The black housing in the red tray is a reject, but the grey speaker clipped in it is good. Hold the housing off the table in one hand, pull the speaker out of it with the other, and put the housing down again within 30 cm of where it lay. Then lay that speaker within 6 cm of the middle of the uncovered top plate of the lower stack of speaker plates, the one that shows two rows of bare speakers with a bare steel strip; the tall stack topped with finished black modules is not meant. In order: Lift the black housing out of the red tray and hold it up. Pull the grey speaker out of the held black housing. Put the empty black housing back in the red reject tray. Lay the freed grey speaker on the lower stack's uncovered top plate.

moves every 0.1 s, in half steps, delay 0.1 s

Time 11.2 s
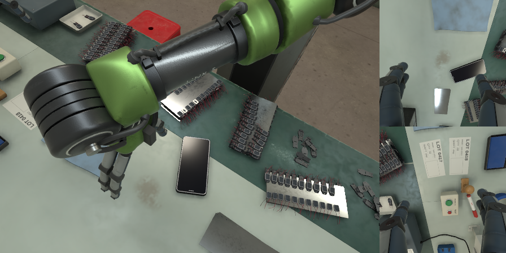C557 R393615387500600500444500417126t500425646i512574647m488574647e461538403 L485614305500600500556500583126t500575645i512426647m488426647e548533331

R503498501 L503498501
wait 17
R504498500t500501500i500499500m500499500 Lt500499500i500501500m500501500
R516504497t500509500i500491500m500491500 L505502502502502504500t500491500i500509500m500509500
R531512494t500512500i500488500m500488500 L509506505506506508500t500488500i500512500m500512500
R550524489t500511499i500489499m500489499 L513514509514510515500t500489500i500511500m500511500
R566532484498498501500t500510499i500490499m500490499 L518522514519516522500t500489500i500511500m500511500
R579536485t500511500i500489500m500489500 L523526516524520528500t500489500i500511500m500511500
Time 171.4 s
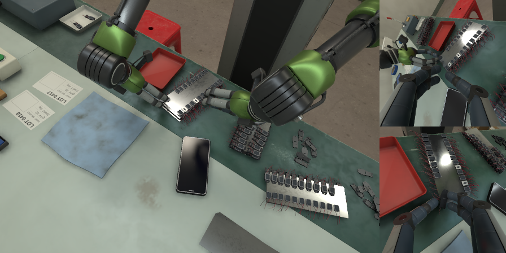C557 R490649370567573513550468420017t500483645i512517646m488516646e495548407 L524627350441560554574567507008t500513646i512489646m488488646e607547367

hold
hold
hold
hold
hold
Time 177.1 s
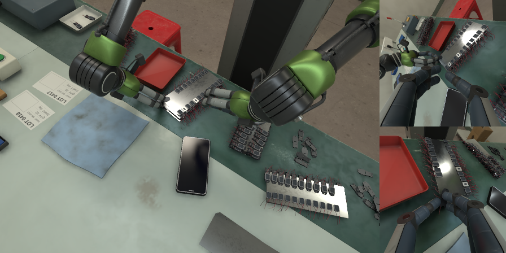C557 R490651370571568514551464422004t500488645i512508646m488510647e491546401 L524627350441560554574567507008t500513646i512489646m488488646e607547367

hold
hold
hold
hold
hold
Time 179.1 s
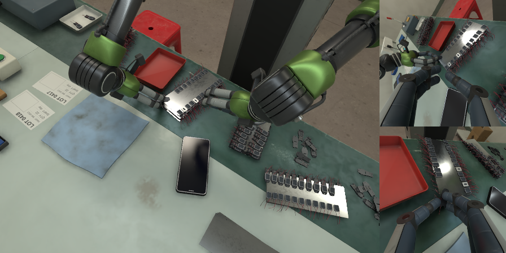C557 R490651370572568514551464422004t500488645i512508646m488510646e491546401 L524627350441560554574567507008t500513646i512489646m488488646e607547367

hold
hold
hold
hold
hold
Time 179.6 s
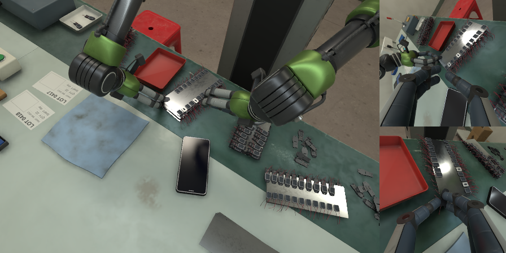C557 R490651370572568514551464422004t500488645i512508646m488510646e491546401 L524627350441560554574567507008t500513646i512489646m488488646e607547367

hold
hold
hold
hold
hold
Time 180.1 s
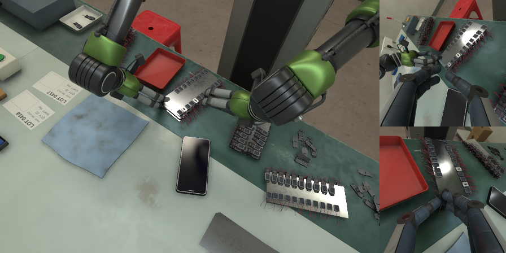C557 R490651370572568514551464422004t500488645i512508646m488510646e491546401 L524627350441560554574567507008t500513646i512489646m488488646e607547367

hold
hold
hold
hold
hold
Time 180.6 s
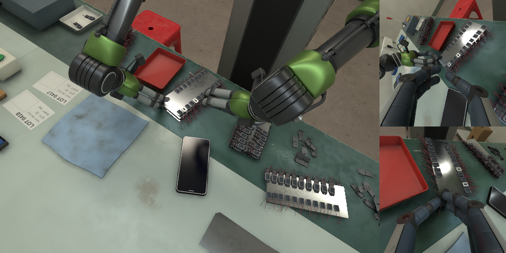C557 R490651370572568514551464422004t500488645i512508646m488510646e491546401 L524627350441560554574567507008t500513646i512489646m488488646e607547367

hold
hold
hold
hold
hold
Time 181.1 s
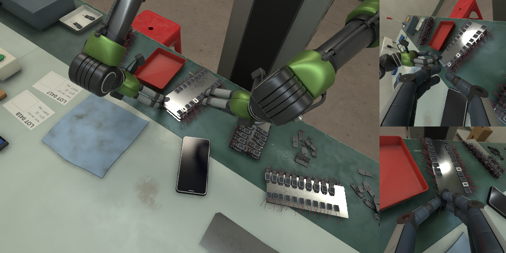C557 R490651370572568514551464422004t500488645i512508646m488510646e491546401 L524627350441560554574567507008t500513646i512489646m488488646e607547367

hold
hold
hold
hold
hold
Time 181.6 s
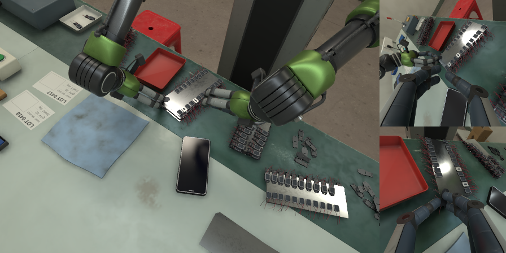C557 R490651370572568514551464422004t500488645i512508646m488510646e491546401 L524627350441560554574567507008t500513646i512489646m488488646e607547367

hold
hold
hold
hold
hold
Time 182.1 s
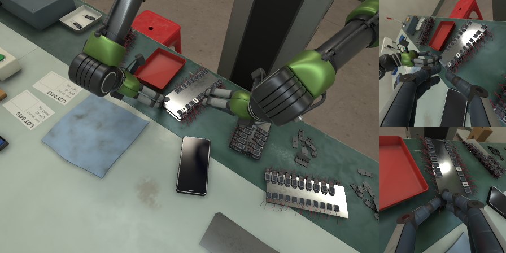C557 R490651370572568514551464422004t500488645i512508646m488510646e491546401 L524627350441560554574567507008t500513646i512489646m488488646e607547367

hold
hold
hold
hold
hold
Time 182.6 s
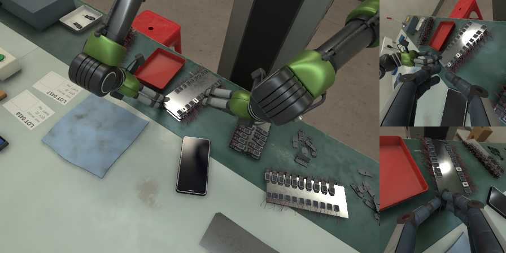C557 R490651370572568514551464422004t500488645i512508646m488510646e491546401 L524627350441560554574567507008t500513646i512489646m488488646e607547367

R501498502
R500496500
R498492501
R497492499
Rt500503499i500498499m500497499
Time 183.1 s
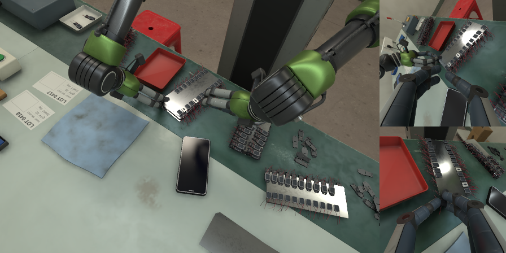C557 R489650370571569514551464422002t500489644i512508646m488508645e492547402 L524627350441560554574567507008t500513646i512489646m488488646e607547367

Rt500501500
R501498502
hold
hold
hold
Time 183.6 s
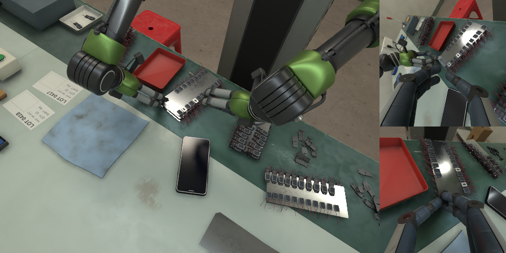C557 R489650370571569514551464422000t500490644i512507646m488506645e492547402 L524627350441560554574567507008t500513646i512489646m488488646e607547367

hold
hold
hold
hold
hold
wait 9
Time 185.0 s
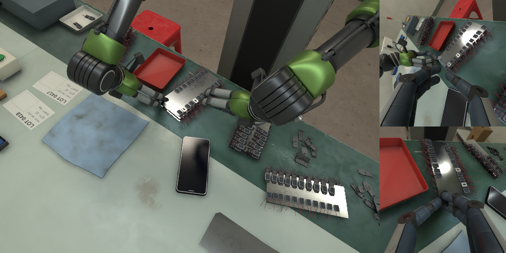C557 R489650370571569514551464422000t500490644i512507646m488506645e492547402 L524627350441560554574567507008t500513646i512489646m488488646e607547367

hold
hold
hold
hold
hold
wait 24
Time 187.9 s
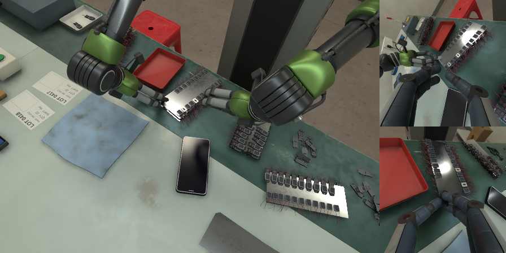C557 R489650370571569514551464422000t500490644i512507646m488506645e492547402 L524627350441560554574567507008t500513646i512489646m488488646e607547367

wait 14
R504500503
R505500502
R508498503
R510498502
R511498504
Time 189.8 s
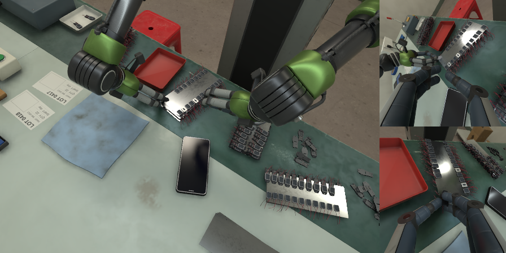C557 R490650370571569514551464422000t500490644i512507646m488506645e492547403 L524627350441560554574567507008t500513646i512489646m488488646e607547367

hold
R508500503
hold
hold
hold
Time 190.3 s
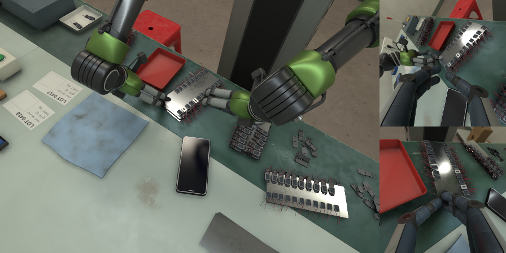C557 R491650370571569514551464422000t500490644i512507646m488506645e493547404 L524627350441560554574567507008t500513646i512489646m488488646e607547367

hold
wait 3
Rm500500501
R501502502t500497500i500503500m500504501
Rt500492501i500509501m500509501
Rt500491502i500511501m500511501
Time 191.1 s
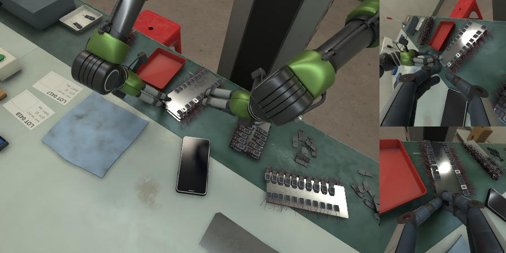C557 R491650370571569514551464422005t500487644i512510646m488510646e493547403 L524627350441560554574567507008t500513646i512489646m488488646e607547367

Rt500493501i500510501m500509501
hold
Ri500502500m500502500
hold
hold
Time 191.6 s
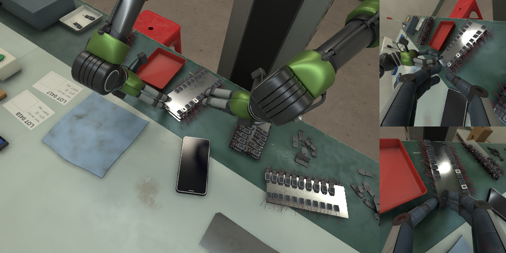C557 R491650370571569514551464422021t500481645i512519647m488519647e493547403 L524627350441560554574567507008t500513646i512489646m488488646e607547367

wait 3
R503494501500502504500
R505488502500504509500
R508482503501506517500
R511476504502508523500
R512478503501512530500
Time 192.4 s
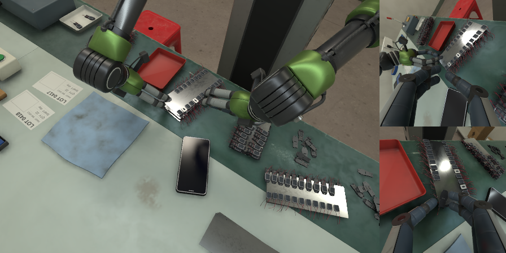C557 R492648370568573513551467421021t500480645i512519647m488519647e496548409 L524627350441560554574567507008t500513646i512489646m488488646e607547367

R515480504502514537500
R518482505504516540500
R518484505502516541500
R518484505502516541500
R518486505502516541500
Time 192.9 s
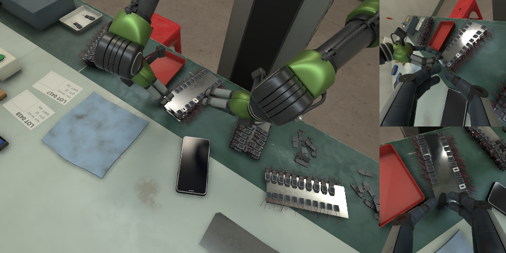C557 R494645371548587509550481415021t500480645i512519647m488519647e503549421 L524627350441560554574567507008t500513646i512489646m488488646e607547367

R517486503503514539500
R517488503503514534500
R512490503502510528500
R510494502500508520500
R505496502
